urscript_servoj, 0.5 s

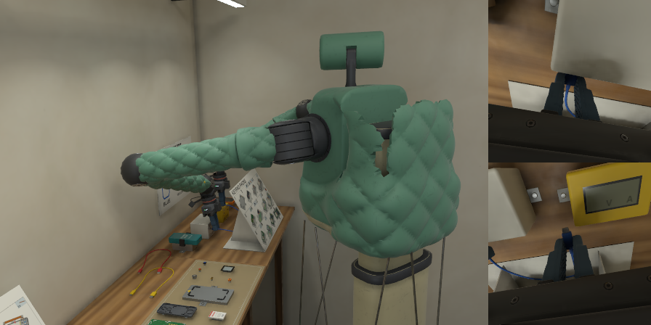R joints 93 10 -121 76 102 -65 19, 845 65 111, -5 -5 -100, 70 -72 0, 11. L joints 77 44 -104 101 -93 67 -83, 712 181 54, -15 -14 -98, 66 -75 0, 15. Torso joints 802. Base. Camera -911 1048 791, 82 -52 -23, -54 -84 -3
servoj([1.6208, 0.1740, -2.1045, 1.3338, 1.7750, -1.1368, 0.3230]) # right
rq_move(229) # right
servoj([1.3429, 0.7713, -1.8120, 1.7602, -1.6155, 1.1728, -1.4456]) # left
rq_move(221) # left
set_torso([0.802])
set_base([0.000, 0.000, 0.0000])

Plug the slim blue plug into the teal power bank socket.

servoj([1.6196, 0.1734, -2.1043, 1.3309, 1.7757, -1.1374, 0.3208]) # right
rq_move(255) # right
servoj([1.3427, 0.7717, -1.8079, 1.7423, -1.6073, 1.1764, -1.4654]) # left
rq_move(255) # left
set_base([0.000, 0.000, -0.0001])
